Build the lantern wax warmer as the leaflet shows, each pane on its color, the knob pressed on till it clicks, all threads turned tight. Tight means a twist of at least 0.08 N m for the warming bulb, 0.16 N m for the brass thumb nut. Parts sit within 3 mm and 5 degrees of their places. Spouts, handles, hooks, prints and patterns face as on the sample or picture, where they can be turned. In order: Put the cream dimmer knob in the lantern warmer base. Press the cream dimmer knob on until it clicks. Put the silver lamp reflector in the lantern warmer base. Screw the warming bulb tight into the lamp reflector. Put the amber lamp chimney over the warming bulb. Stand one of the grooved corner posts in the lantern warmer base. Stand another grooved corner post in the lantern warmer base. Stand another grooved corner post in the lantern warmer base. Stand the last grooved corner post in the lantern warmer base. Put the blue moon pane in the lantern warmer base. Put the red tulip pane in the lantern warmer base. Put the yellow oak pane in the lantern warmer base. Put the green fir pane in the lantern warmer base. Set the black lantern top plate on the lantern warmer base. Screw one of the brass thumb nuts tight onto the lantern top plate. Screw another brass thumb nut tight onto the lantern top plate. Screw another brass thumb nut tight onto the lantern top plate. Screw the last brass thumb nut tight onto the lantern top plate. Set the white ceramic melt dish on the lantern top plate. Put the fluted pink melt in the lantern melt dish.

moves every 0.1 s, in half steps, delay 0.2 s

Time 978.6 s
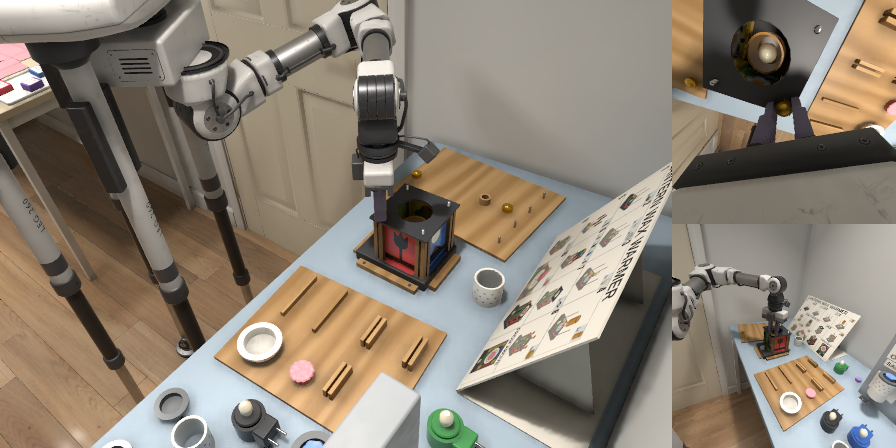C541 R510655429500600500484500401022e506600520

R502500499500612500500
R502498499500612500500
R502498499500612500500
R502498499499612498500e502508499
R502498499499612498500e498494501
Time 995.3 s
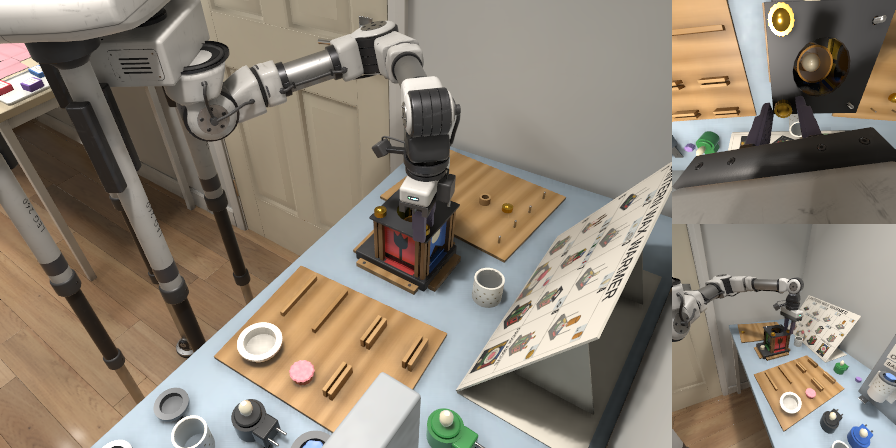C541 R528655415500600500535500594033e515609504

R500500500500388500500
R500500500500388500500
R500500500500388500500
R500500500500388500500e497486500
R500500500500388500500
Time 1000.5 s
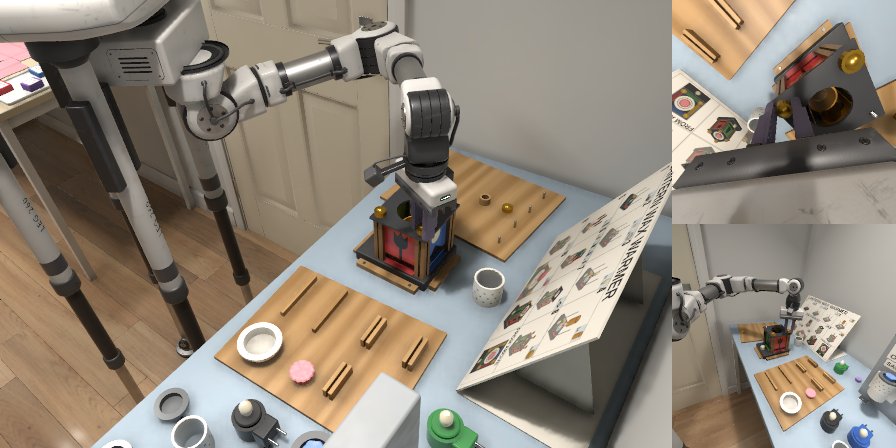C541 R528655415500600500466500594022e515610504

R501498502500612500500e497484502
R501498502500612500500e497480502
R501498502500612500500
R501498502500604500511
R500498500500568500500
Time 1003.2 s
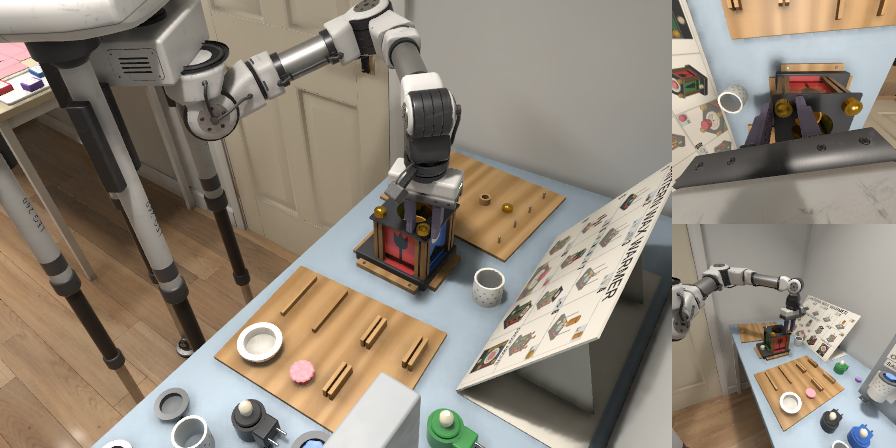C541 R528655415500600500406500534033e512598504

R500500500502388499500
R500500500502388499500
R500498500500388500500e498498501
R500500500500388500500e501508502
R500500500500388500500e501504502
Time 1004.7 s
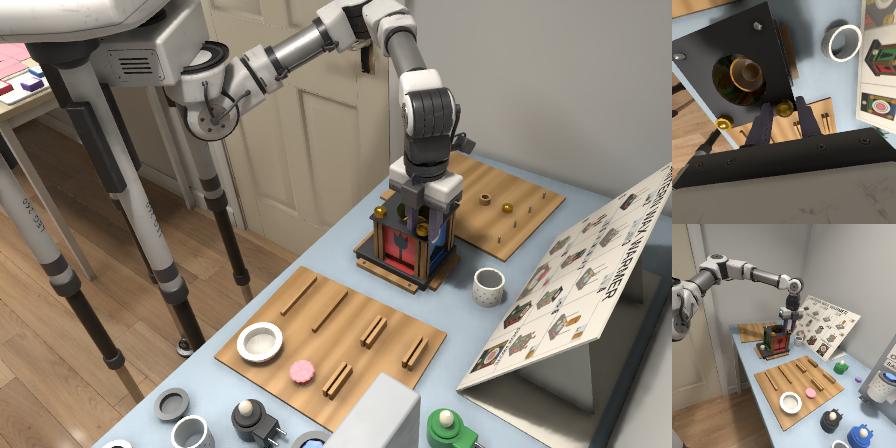C541 R528655415500600501576500435033e510590503

hold
hold
hold
hold
hold
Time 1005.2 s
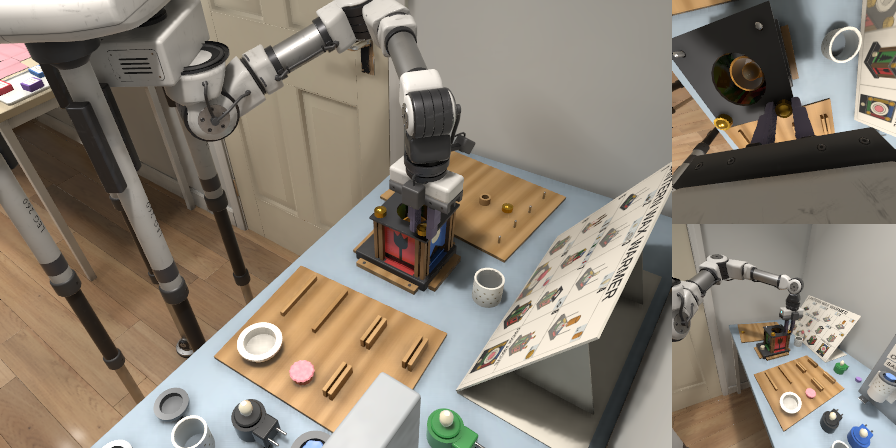C541 R528655415500600500576500435022e510590503

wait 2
R500500500500544500500
R500500500500588500500
R500500500500610500500
R500500500500612500500
R500500500500612500500
R500500500498612501500
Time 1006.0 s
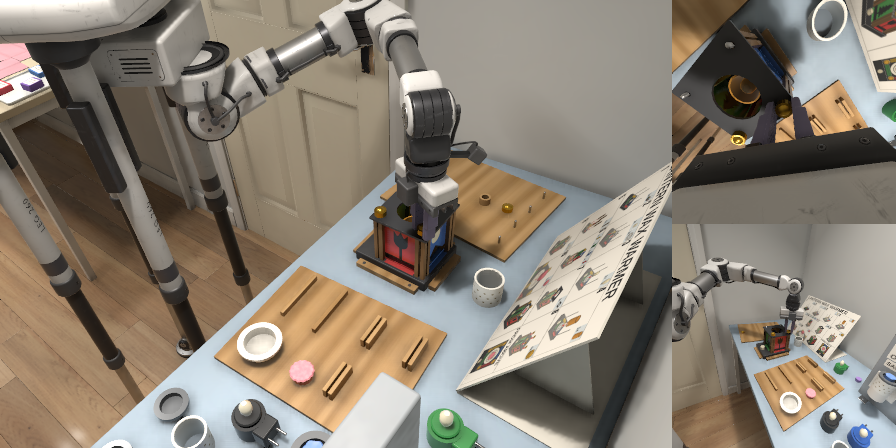C541 R528655415500600500537500407022e511593504

R500500500498612501500
R500500500500612500500
R500500500500612500500
R500498500500614500500e507530500
R501498502500614500500
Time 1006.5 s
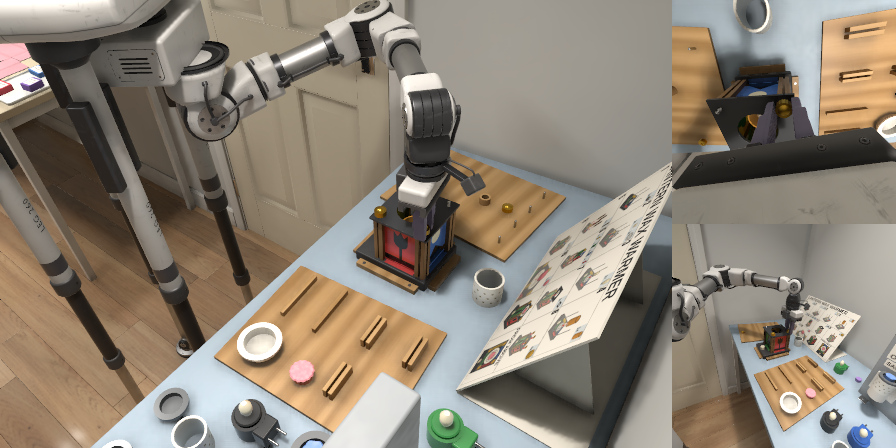C541 R528655415500600500451500413022e513600504

R501498502500612500500
R501498502500612500500
R501498502500612500500
R501498502501612502500
R501498502501612502500
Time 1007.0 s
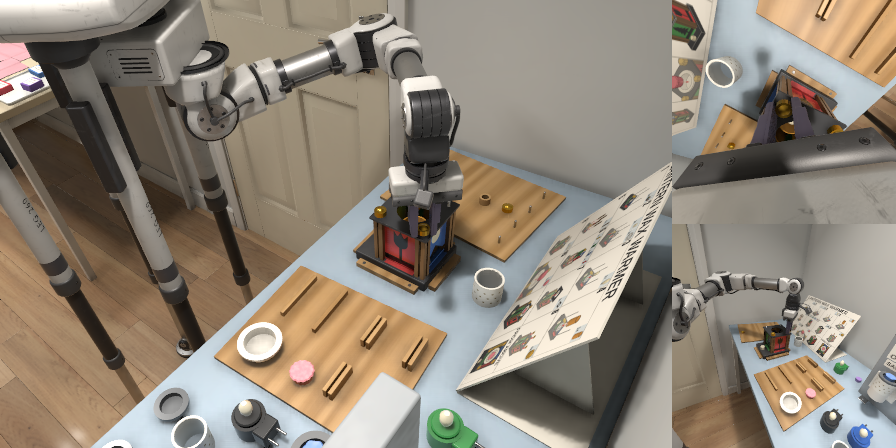C541 R528655415500600500400500503022e514606504

R501498502500612500500
R501498502500612500500
R501498502500612500500
R501498502500612500500e498490501
R501498502501612502500
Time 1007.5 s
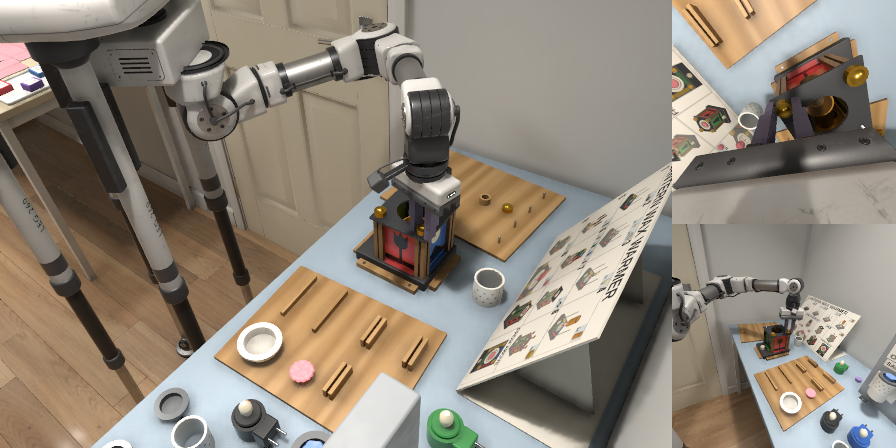C541 R528655415500600500440500580022e515610504

R501498502501612502500
R501498502500612500500
R501498502500612500500
R501498502500612500500
R501498502500606500511
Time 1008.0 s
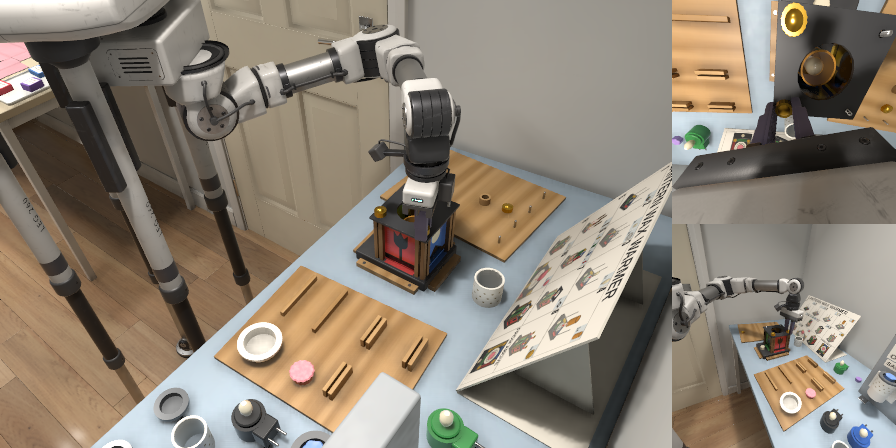C541 R528655415500600500543500590022e515611503

R500498500500568500500
R500498500500528500500
hold
hold
hold
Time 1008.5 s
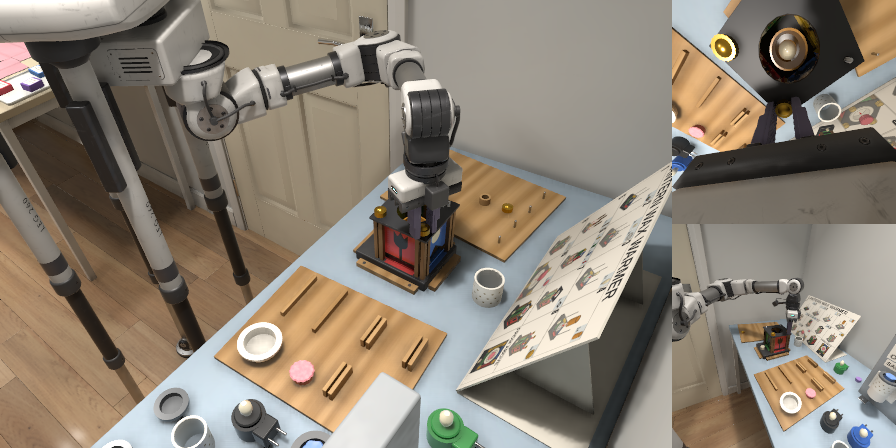C541 R528655415500600500591500542024e515613503

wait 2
R500500500500456500500
R500500500500412500500
R500500500500388500500
R500500500500388500500
R500500500500388500500
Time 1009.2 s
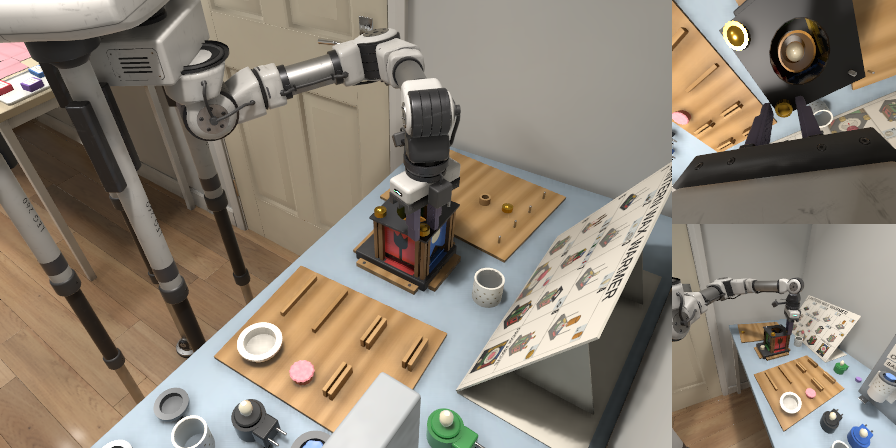C541 R528655415500600501575499566033e515612503

R500500500500388500500
R500500500500388500500
R500500500500388500500
R500500500500388500500
R500500500500388500500
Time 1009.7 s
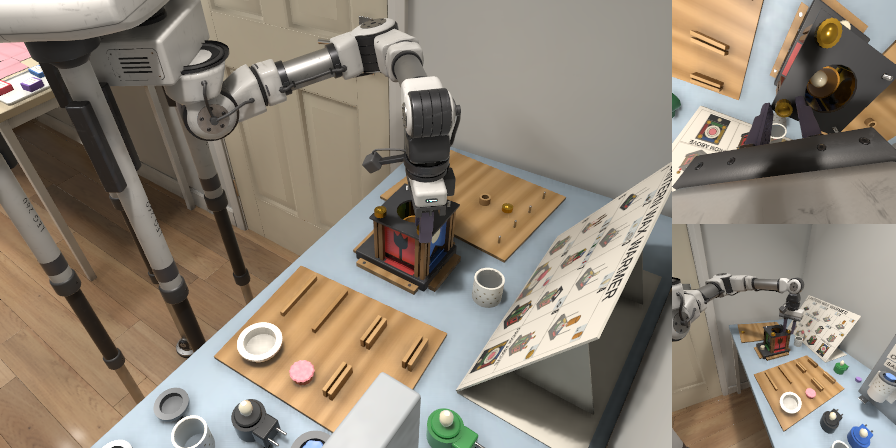C541 R528655415500600501486499599033e514607504

R500500500500388500500
R500500500500388500500
R500500500500388500500e496484501
R500500500500388500500
R500498500500388500500
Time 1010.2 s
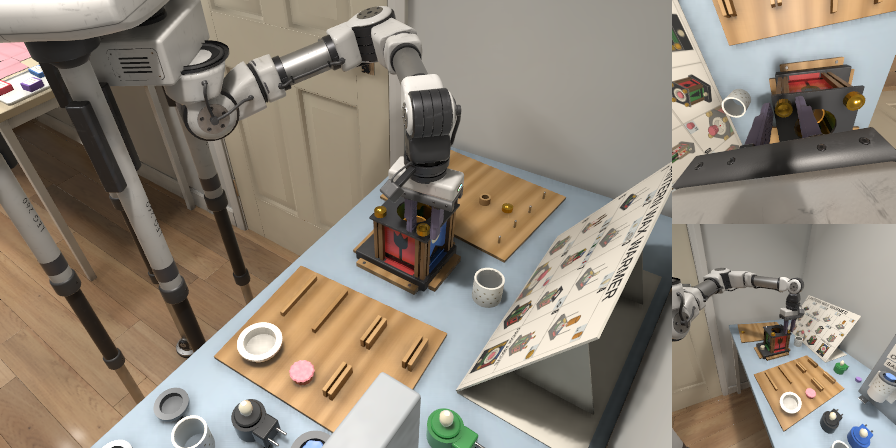C541 R528655415500600500414500552033e513602504

R500498500502388499500
R500500500502388499500
R500500500500388500500
R500500500500388500500
R500500500500388500500
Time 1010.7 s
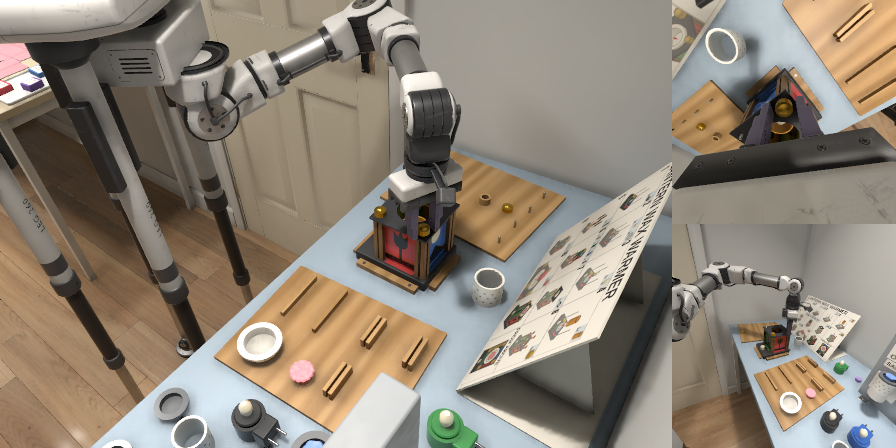C541 R528655415500600501414500448033e512596504

R500500500502388499500e499494498
R500500500502388499500e502508503
R500502500500388500500
R500500500500388500500e498498501
R500498500500386500500e501504502
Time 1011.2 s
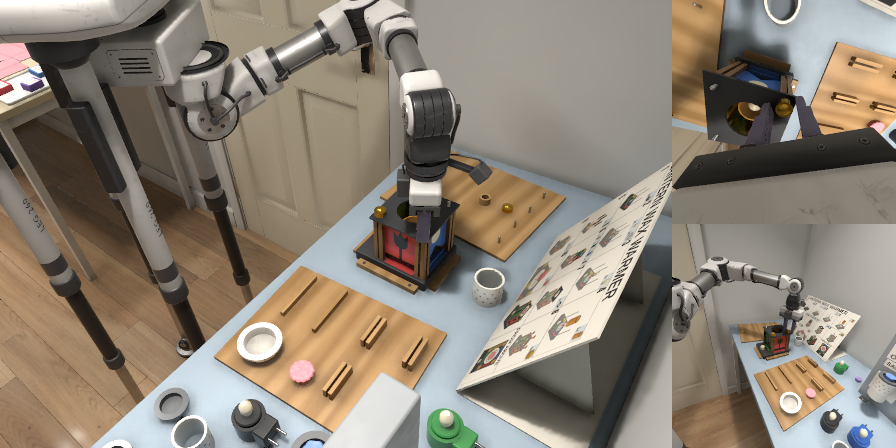C541 R528655415500600501496501400033e511592504

R500500500500394500500
R501500502502432499500
R500500500502472499500
hold
R500500500500500500467
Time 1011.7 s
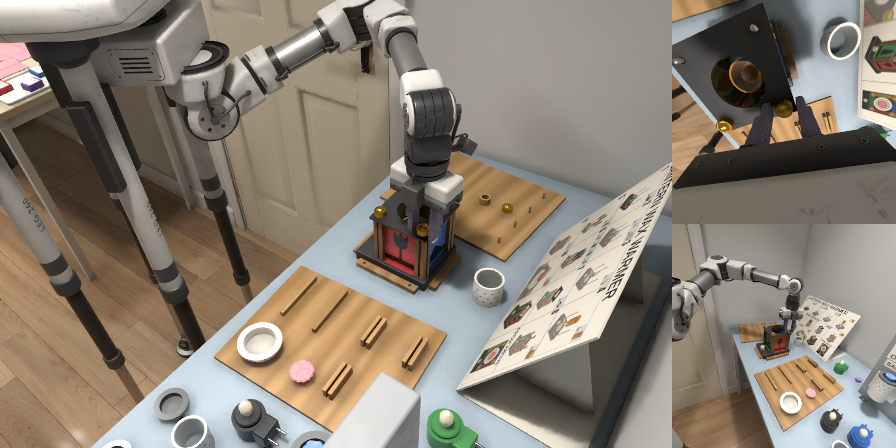C541 R528655415500600500575500433033e510590504

hold
hold
hold
hold
hold
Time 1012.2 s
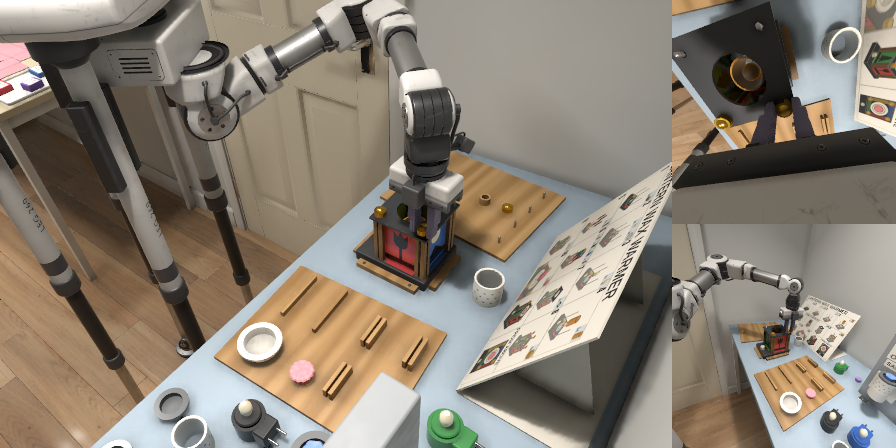C541 R528655415500600501576500435022e510590503

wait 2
R500500500500544500500
R500500500500588500500e510530503
R500500500498612501500
R500500500498612501500
R500500500500612500500
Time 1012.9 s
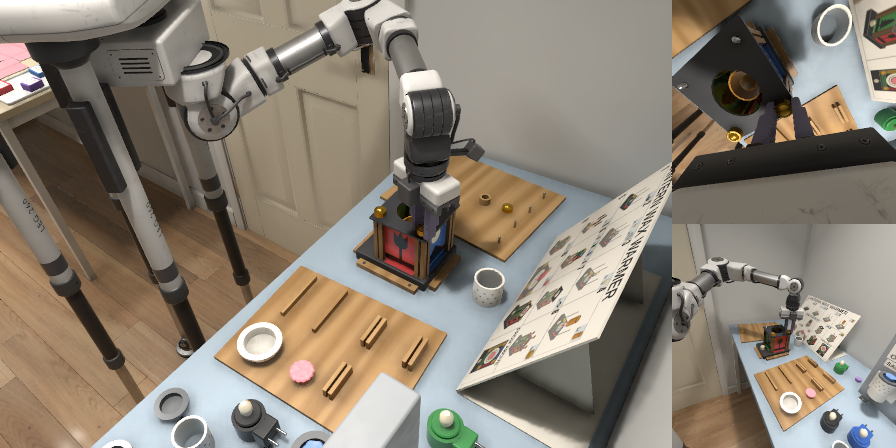C541 R528655415500600501546500411022e511592504

R498500501500612500500
R498500501500612500500
R498500501500612500500
R498500501500612500500
R498500501501612502500
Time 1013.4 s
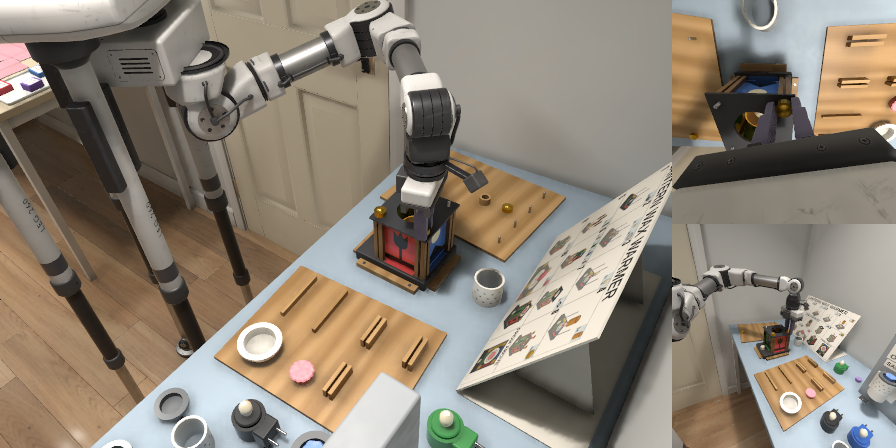C541 R528655415500600500460500408022e513599504

R500500503501612502500
R500500503501612502500e506528498
R500500503500614500500
R501500502500614500500
R501500502500612500500
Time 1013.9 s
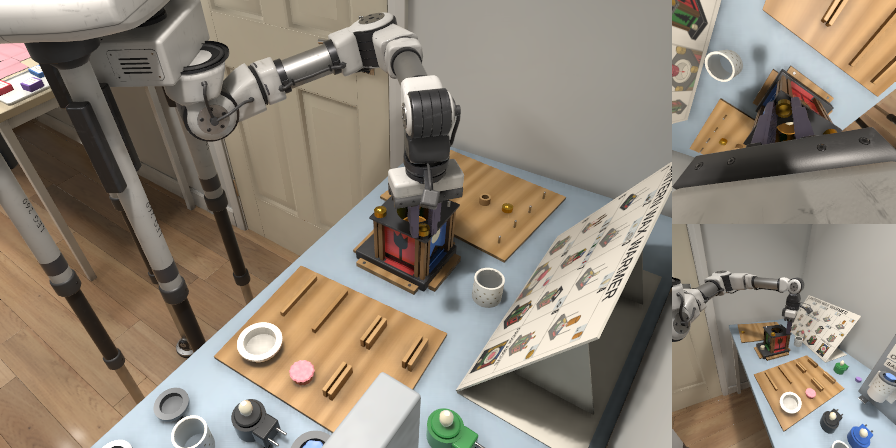C541 R528655415500600500400500493022e514605504

R501500502501612502500
R501500502501612502500
R501500502500612500500
R501500502500612500500e500500500
R501500502500612500500e497482502
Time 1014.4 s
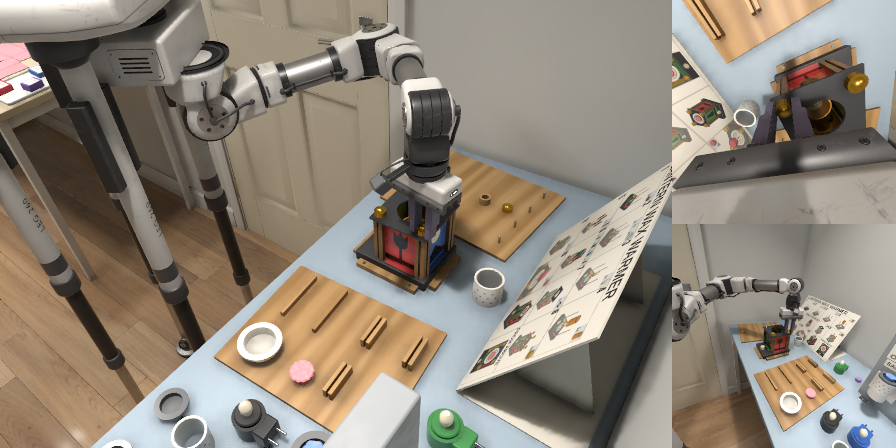C541 R528655415500600500440500580022e515610504

R501500502500612500500
R501500502500612500500
R501500502500612500500
R501500502500612500500
R503498500500612500500
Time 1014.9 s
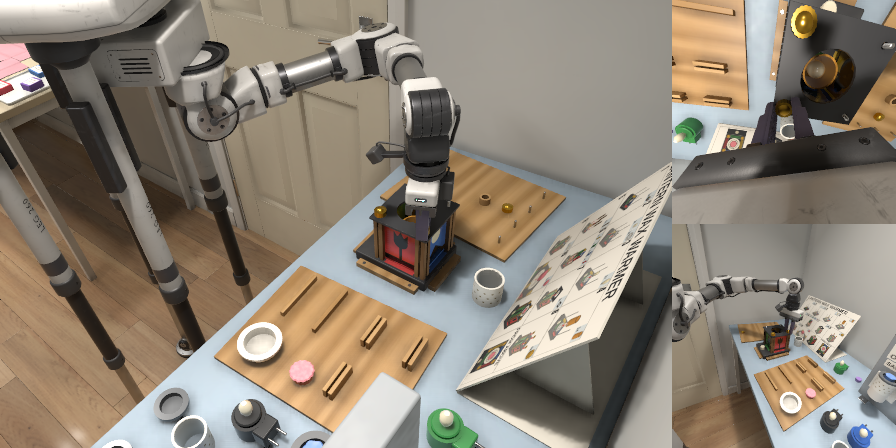C541 R528655415500600500534500594022e515610504

R503498500500604500512
R500498500500568500500
R500498500500528500500
hold
hold
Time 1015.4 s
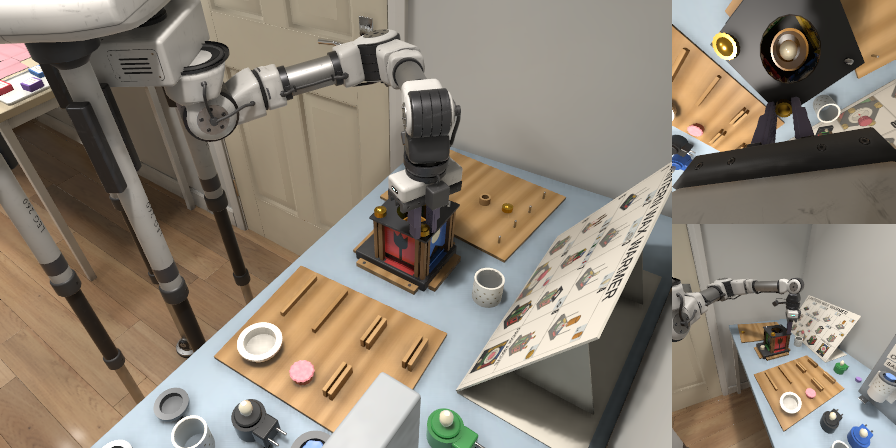C541 R528655415500600501591500542022e515613503

R500500500
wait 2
R500500500500454500500
R500500500500408500500
R500500500500384500500
R500500500500384500500e498490501
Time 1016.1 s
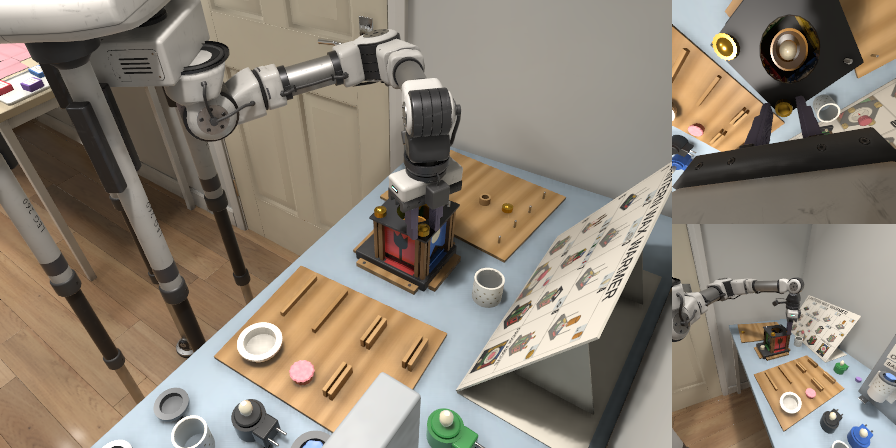C541 R528655415500600501586500551034e515612503

R500500500500382500500
R500502500500382500500
R500500500500382500500
R500500500500382500500
R500500500500382500500
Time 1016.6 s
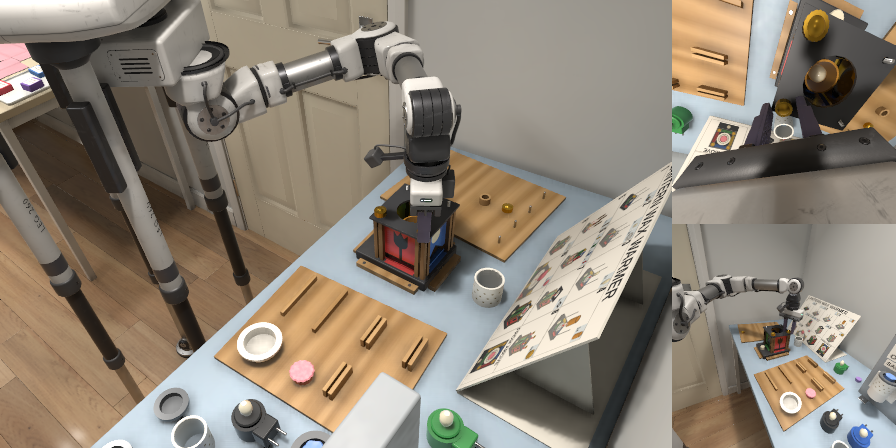C541 R528655415500600500501500600034e515609504

R500500500502382499500
R500500500502384499500
R500498500500384500500
R500500500500382500500e495482504
R500500500500382500500
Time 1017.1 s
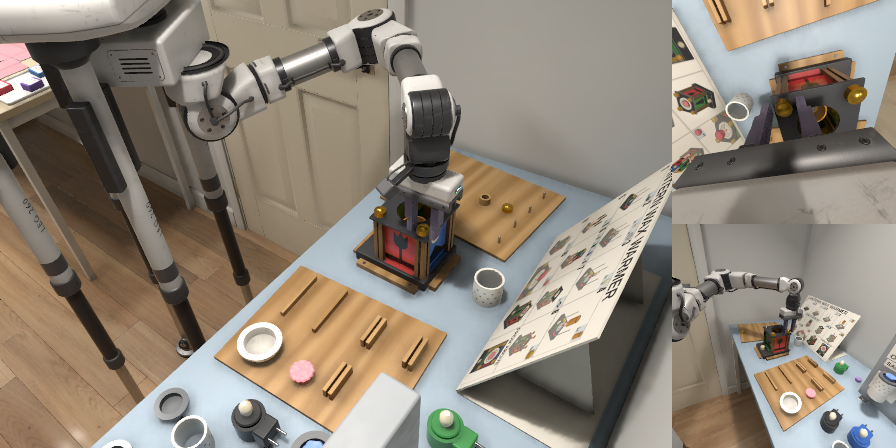C541 R528655415500600501414500552034e513603504

R500500500500382500500
R500500500500382500500
R500500500500382500500
R500500500502384499500
R500500500502384499500e493476498
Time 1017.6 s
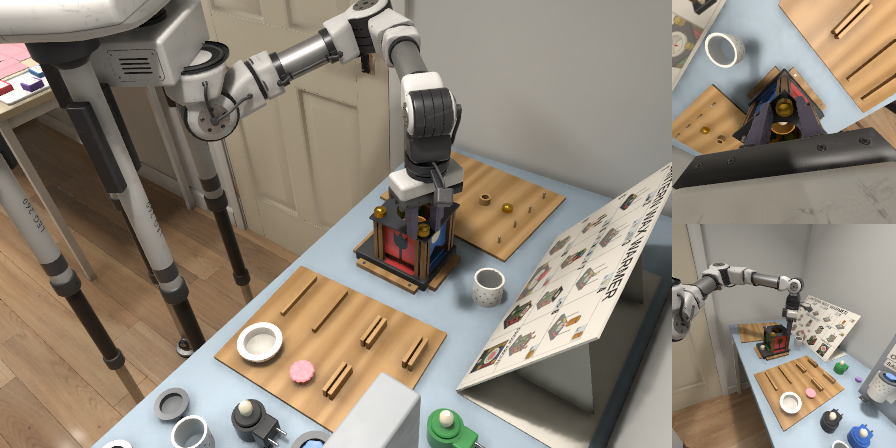C541 R528655415500600500412500452034e512597504

R500500500500382500500
R500500500500382500500e500500500
R500500500502382499500e500500500
R500500500502382499500e499496498
R500500500502382499500e501502502
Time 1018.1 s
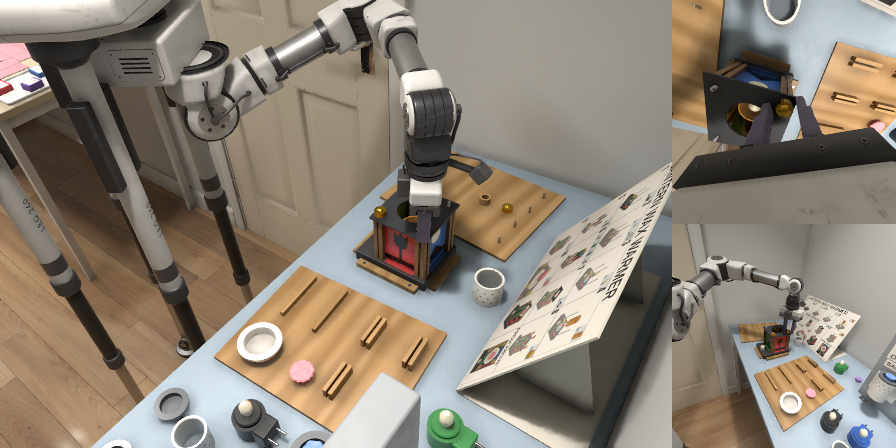C541 R528655415500600500496500400034e510591504

R500500500500382500500
R500500500500390500500
R500500500500428500500e494484499
hold
R500500500500496500500
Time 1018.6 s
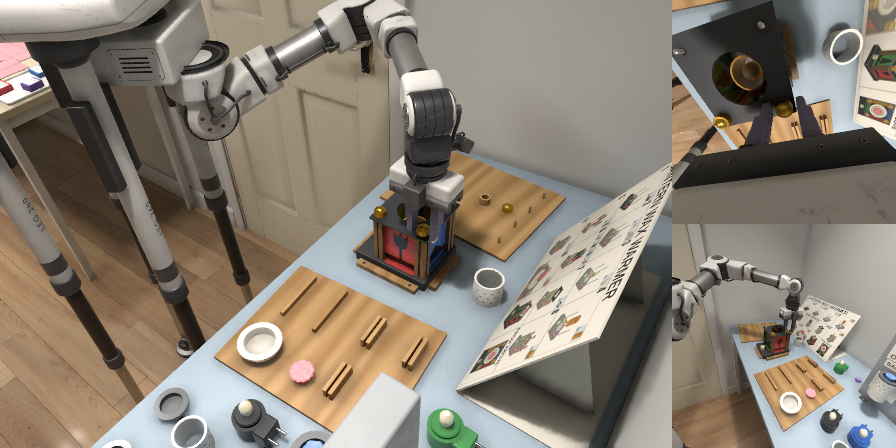C541 R528655415500600500583501444034e510589503

R501500502500500500467
R500500500
hold
hold
hold
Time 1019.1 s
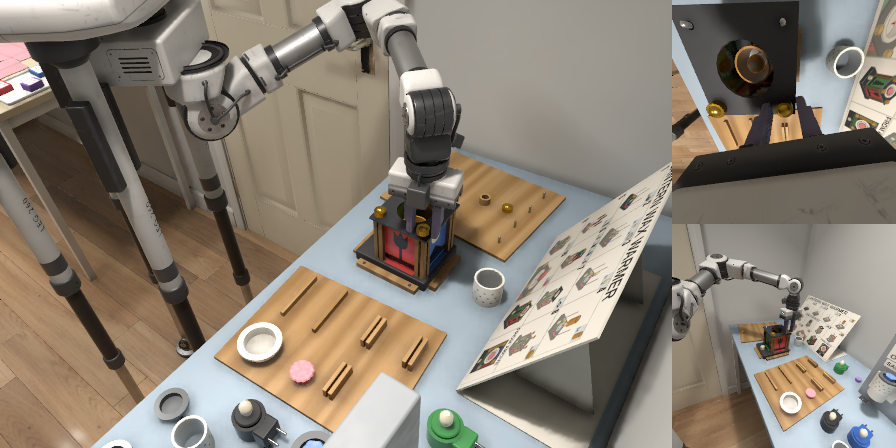C541 R528655415500600500590500456034e510589504

hold
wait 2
R500500500500544500500
R500500500500588500500
R500500500500612500500
R500500500500612500500
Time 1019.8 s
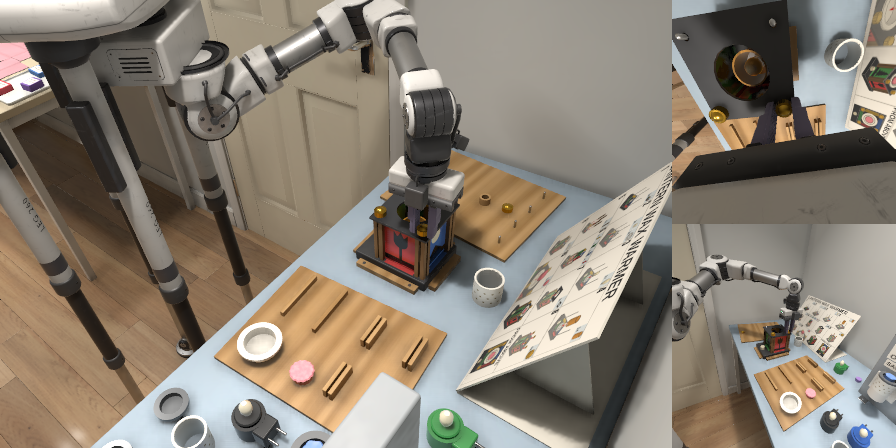C541 R528655415500600500585500447022e510590504

R500500500500612500500
R500500500500612500500
R500500500498612501500e508534501
R498500501498612501500
R498498501498612501500
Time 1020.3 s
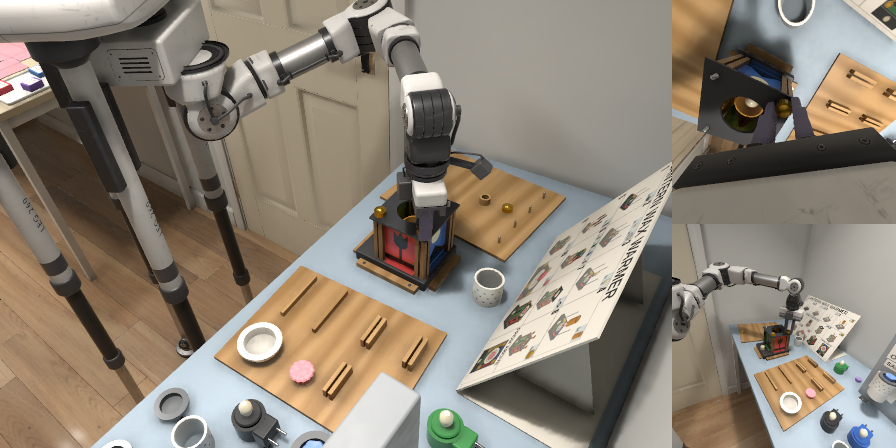C541 R528655415500600501493501400022e512597504

R498498501500612500500
R498498501500612500500
R500498503498612501500
R500498503498614501500
R501498502500614500500
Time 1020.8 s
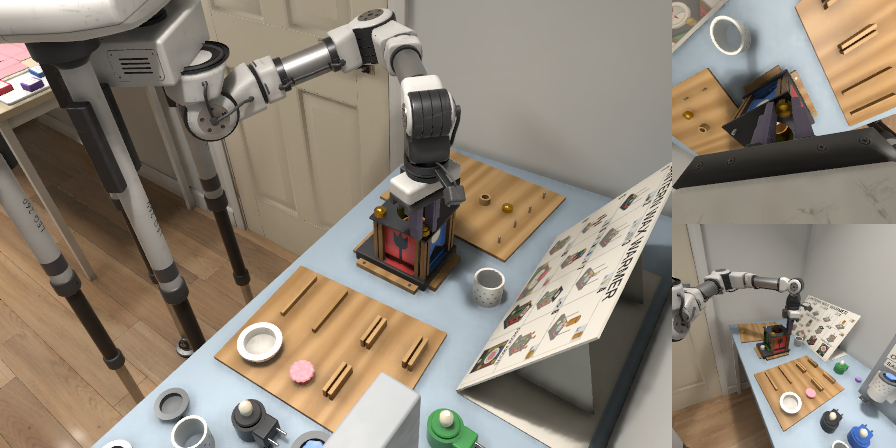C541 R528655415500600501418501443022e514603504

R501498502500612500500
R501498502500612500500
R501498502500612500500
R501498502500612500500e503520498
R501498502500612500500
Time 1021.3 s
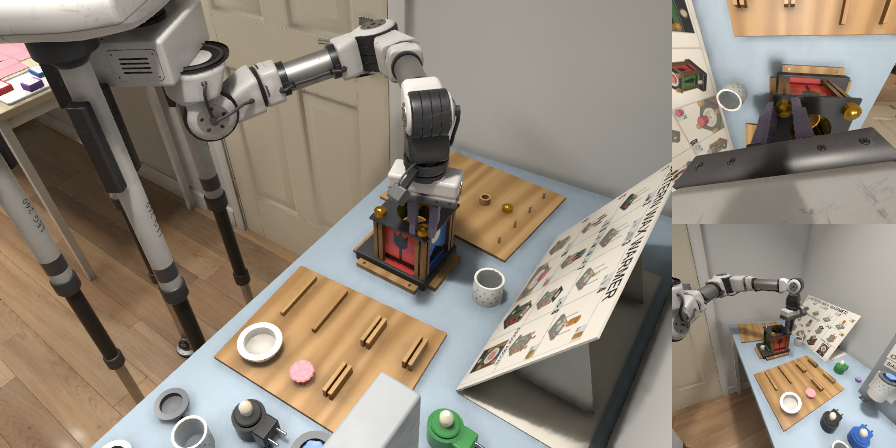C541 R528655415500600500412500547022e514608504

R501498502500612500500e498490501
R501498502500612500500
R501498502500612500500
R501498502500612500500
R501498502500612500500
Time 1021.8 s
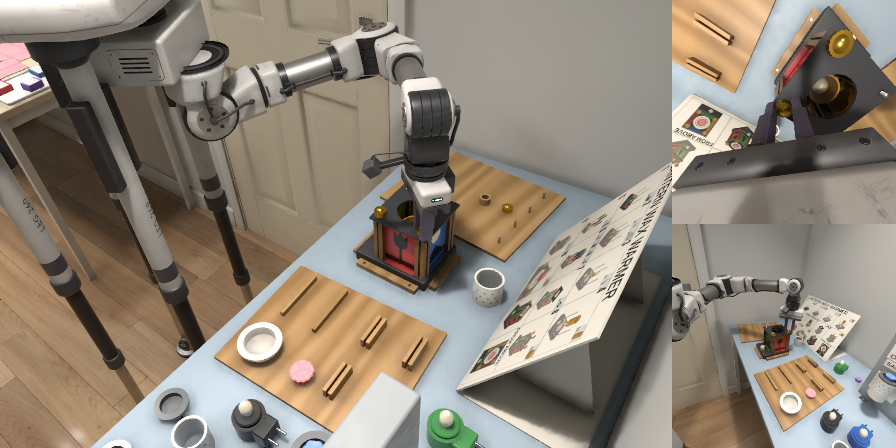C541 R528655415500600500490500599022e515610504

R500498500500614500500
R501498502500608500500
R501498502500570500500
R501500502500530500500
hold
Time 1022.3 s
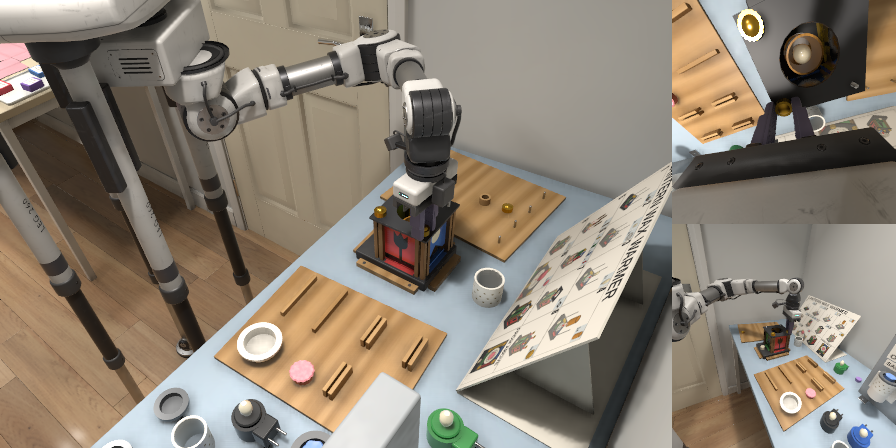C541 R528655415500600500575500567022e515613503

hold
R501500502502498499512
hold
hold
hold
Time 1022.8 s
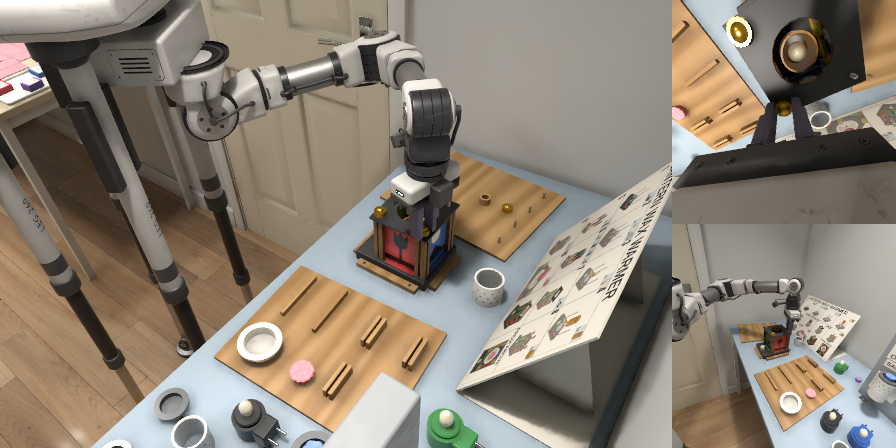C541 R528655415500600500579500562022e515613503

hold
hold
R500500500500500500500
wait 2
R497484500e495468504
R500468500500498500505e492448503
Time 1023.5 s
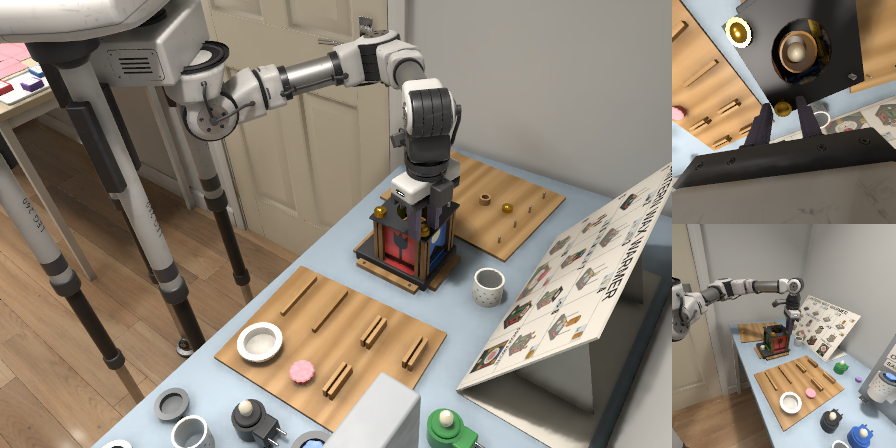C541 R528655415500600501578500562034e515613503

R508460507500488500500e490448507
R518464517500476500500e491468512
R535480529500454500500
R547494539500434500500
R556504548500422500500
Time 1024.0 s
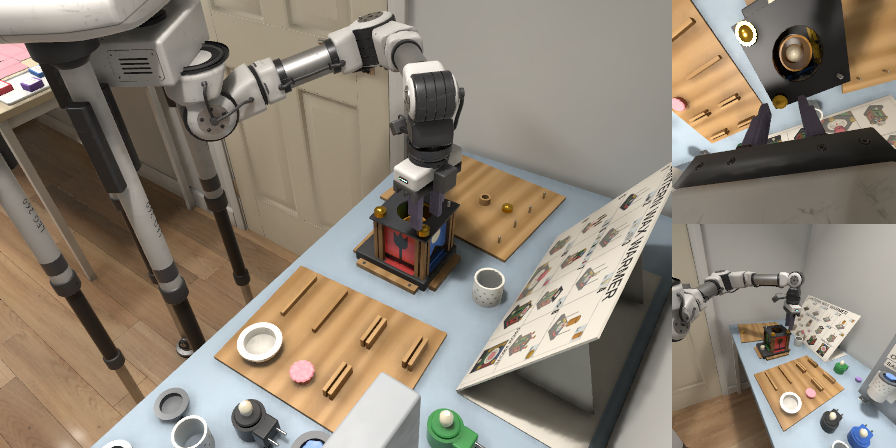C541 R529648417500600501573500568039e514604505

R559506551500420500500
R560510552500420500500
R559516551500418500500
R559522551500418500500
R559528551500418500500
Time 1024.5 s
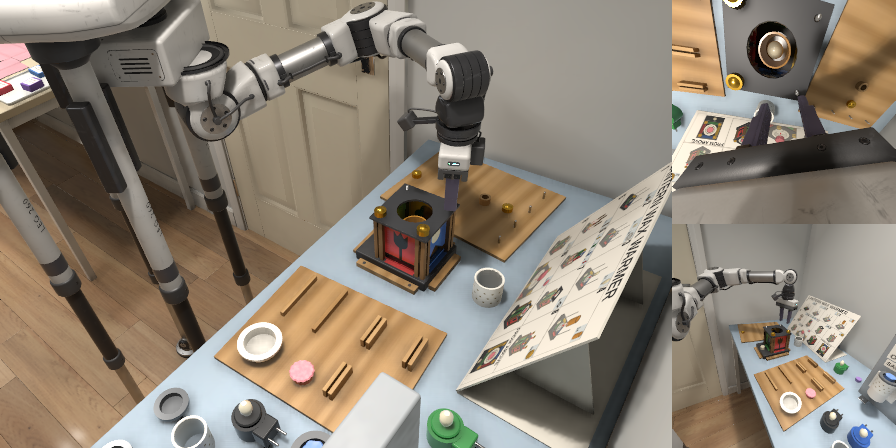C541 R543649429500600500516500599039e510602512

R560532550500418500500
R560536550500418500500
R560538550500420497500
R559538551502420499500
R560536552500418500500
